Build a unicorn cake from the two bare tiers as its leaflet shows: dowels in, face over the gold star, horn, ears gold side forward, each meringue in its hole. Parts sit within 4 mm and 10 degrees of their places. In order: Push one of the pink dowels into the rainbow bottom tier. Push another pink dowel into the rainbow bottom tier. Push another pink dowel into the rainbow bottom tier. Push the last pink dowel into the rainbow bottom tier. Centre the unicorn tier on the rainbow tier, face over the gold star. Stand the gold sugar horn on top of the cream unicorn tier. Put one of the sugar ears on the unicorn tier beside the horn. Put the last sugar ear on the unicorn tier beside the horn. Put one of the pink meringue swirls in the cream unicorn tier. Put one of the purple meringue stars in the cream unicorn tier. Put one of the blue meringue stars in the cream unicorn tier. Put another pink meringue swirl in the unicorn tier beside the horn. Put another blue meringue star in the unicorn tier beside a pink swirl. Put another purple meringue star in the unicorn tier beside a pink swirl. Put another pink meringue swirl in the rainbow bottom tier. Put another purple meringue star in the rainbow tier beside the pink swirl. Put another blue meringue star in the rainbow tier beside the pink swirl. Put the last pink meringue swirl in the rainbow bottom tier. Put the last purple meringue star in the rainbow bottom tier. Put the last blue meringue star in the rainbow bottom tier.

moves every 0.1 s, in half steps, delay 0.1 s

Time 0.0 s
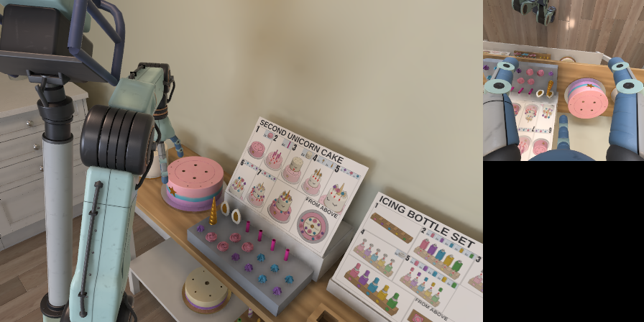C533 R452642454501600497464503593142t500418647i571541647m429541647e456576370

hold
R500494500
R500482500e500482500
R502466501e498462499
R504452501e498452499
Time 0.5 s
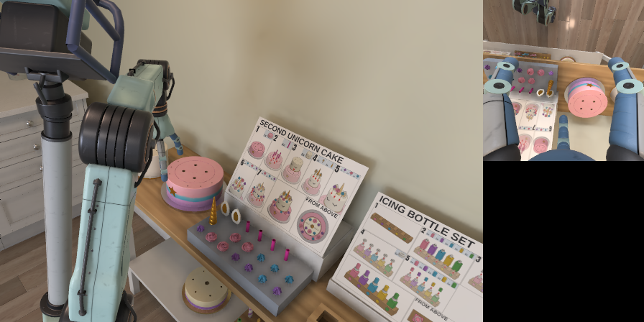C533 R451639454501600497464503593142t500418647i571541647m429541647e456575370

R502446501500500500500e498452499
R500448500e498452499
R500456500e498452499
R502460501e498450501
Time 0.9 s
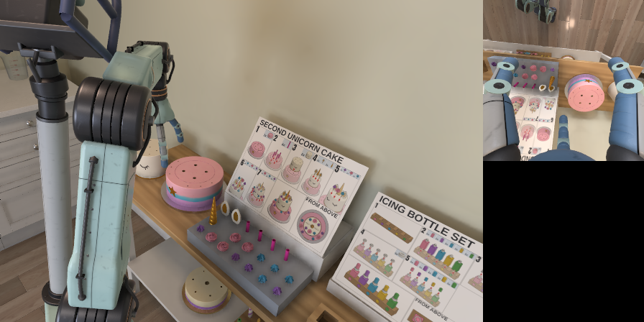C533 R452628454501600497464503593142t500418647i571541647m429541647e455564370

R502460501e498448501
R500468500e496448501
R498484499e498462501
R498498499
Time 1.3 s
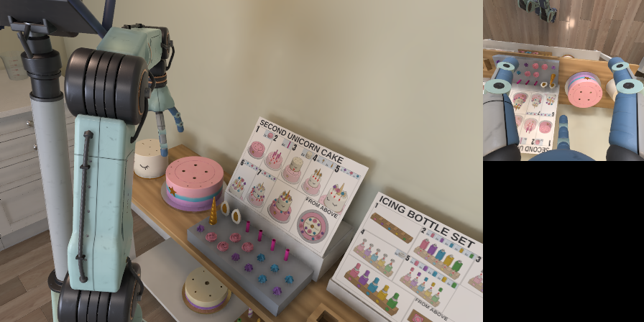C533 R452620454501600497464503593142t500418647i571541647m429541647e455554370

hold
hold
hold
hold
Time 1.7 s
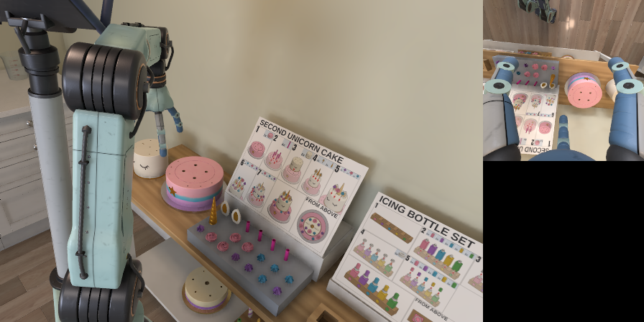C533 R451621454501600497464503593142t500418647i571541647m429541647e455552370

B500501500
B500503500
B499506500
B499510499
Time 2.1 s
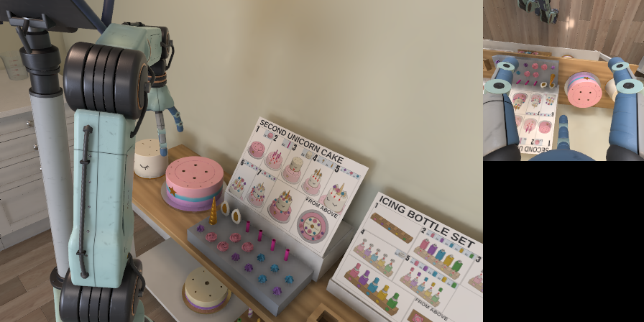C533 R451621455501600497464503593142t500418647i571541647m429541647e454552371

B498514499
B498517499
B497520499
B497523499
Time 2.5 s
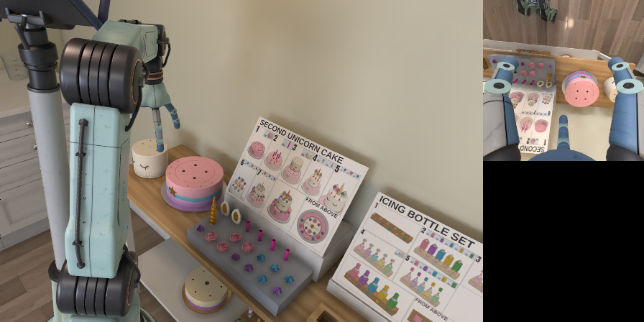C533 R448621460501600497464503593142t500418647i571541647m429541647e451552375

B497525499
B497528499
B496530498
B495532498
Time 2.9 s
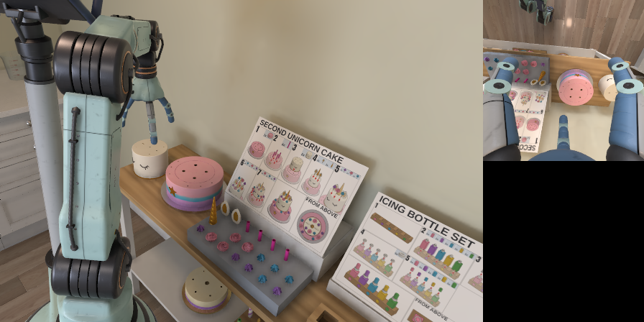C533 R442621470501600497465503593142t500418647i571541647m429541647e445552384

B495535498
B496536499
B496537499
B495537498
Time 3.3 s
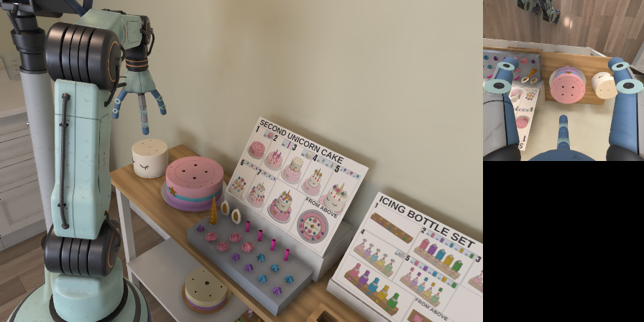C533 R433621482501600497465503594142t500418647i571541647m429541647e437552397

B495538498
B495539498
B495540498
B495539498
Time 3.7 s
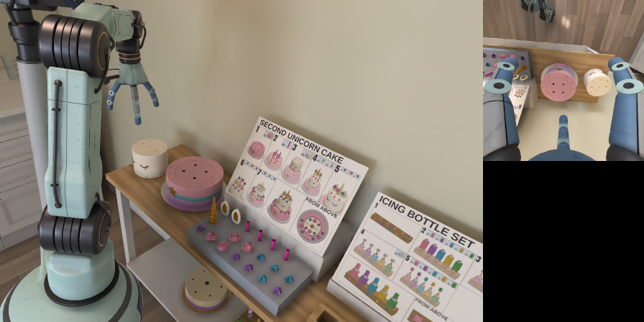C533 R425620496501600497466503594142t500418647i571541647m429541647e427552410

B495539498
B495537498
B495537498
B495535498
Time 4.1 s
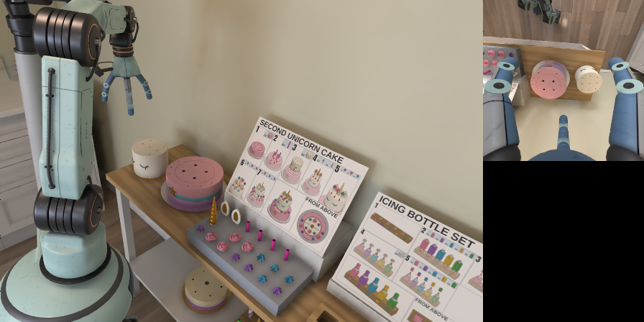C533 R416621510501600497466503594142t500418647i571541647m429541647e418552424

B496533498
B496531499
B496529499
B496527499
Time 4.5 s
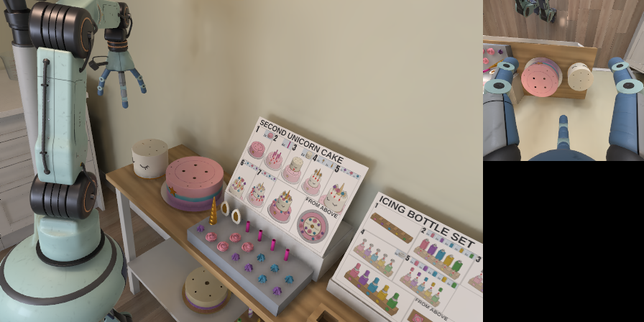C533 R409621522501600497467503594142t500418647i571541647m429541647e410552437

B497524499
B497521499
B498518499
B498514499
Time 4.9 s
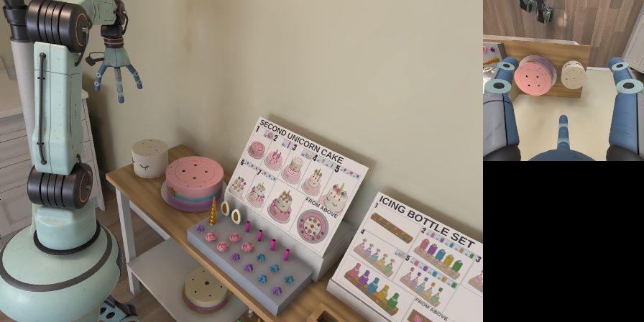C533 R403621531501600497467503594142t500418647i571541647m429541647e404552446

B499511499
B499508499
B499505500
hold
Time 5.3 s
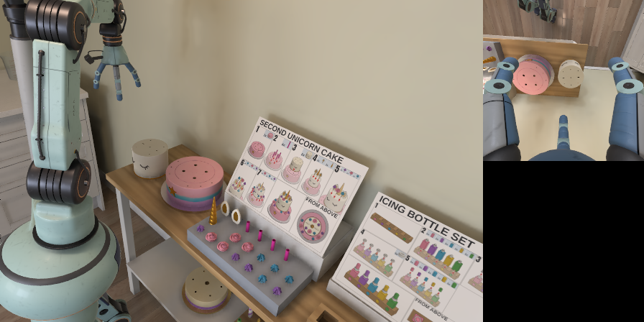C533 R401621534501600497467503594142t500418647i571541647m429541647e402552450

hold
hold
hold
hold
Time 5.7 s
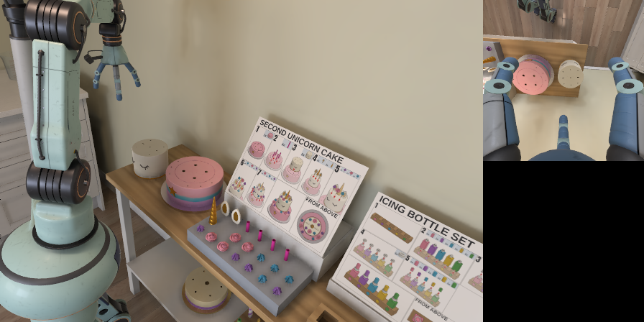C533 R401620534501600497467503594142t500418647i571541647m429541647e401552450

hold
hold
R515500492500504500500t500503500i497498500m503498500
R533506480500510500500t500512500i490494500m510494500
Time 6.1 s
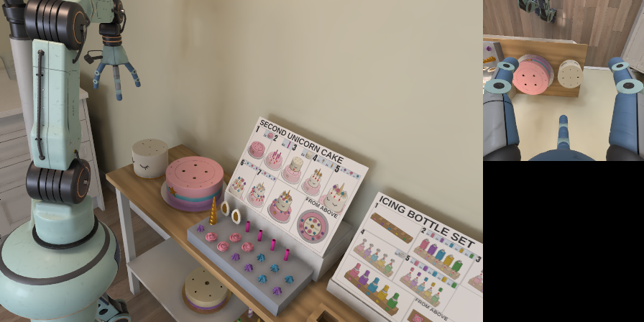C533 R401621534501600497467503594142t500418647i571541647m429541647e401552450

R560524465500516500500i490494500m510494500
R582544453500522500500t500510499i491495499m509495499
R593554445500526500500t500506500i491495500m509495500
R598558443501528498500t500505500i490495500m510495500
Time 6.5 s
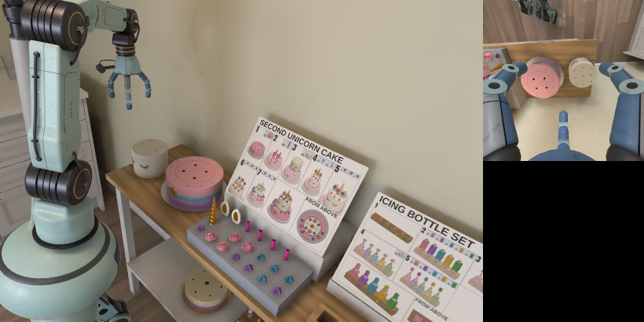C533 R415627526500600497481503598118t500432647i558533647m442533647e403551445

R597558445501528498500t500505500i490494500m510494500
R598558443501528498500t500507500i490494500m510494500
R596558442501528498500t500508500i490494500m510494500
R595558444501528498500t500508500i490494500m510494500
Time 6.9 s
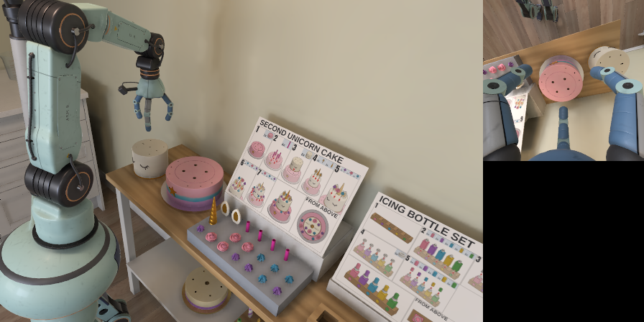C533 R436640514499600498502502600095t500440647i546526647m454526647e405550440

R598558443501528498500t500508500i490494500m510494500
R597558445501528498500t500509500i490494500m510494500
R599560443499528498500t500509500i489494500m511494500
R597558445499528498500t500511500i489494500m511494500
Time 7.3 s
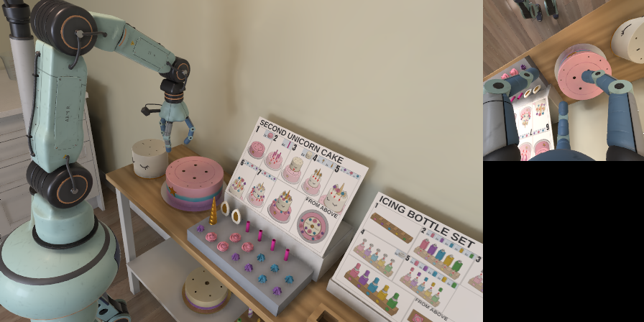C533 R457653502498600499523501597069t500451647i534519647m466519647e409551442

R598560443499528498500t500512500i489494500m511494500
R599560443501528496500t500512500i494496500m506496500
R599558445501528496500t500512500i495497500m505497500
R597558445499528498500t500513500i496498500m504498500
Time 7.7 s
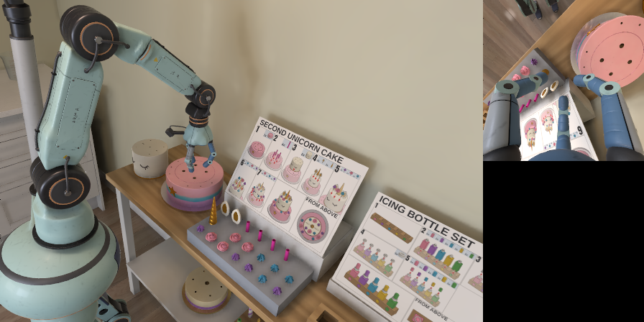C533 R478665489498600500543501590042t500466647i523513647m477513647e420554446

R598560443499528498500t500503499i494497498m506497498
R597560445499528498500t500512495i482490491m518490491
R599560445501528498500t500505499i495497498m505497498
R597560445501528496500t500512496i489493494m511493494
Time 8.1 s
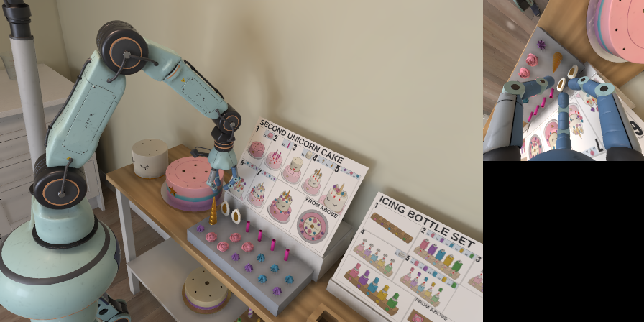C533 R499678477498600500561501579015t500478644i511507642m489507642e436561449

R595558446499528496500t500498503i509505505m491505505
R587556450499526498500
R562550466501518498500
R534542483501508498500
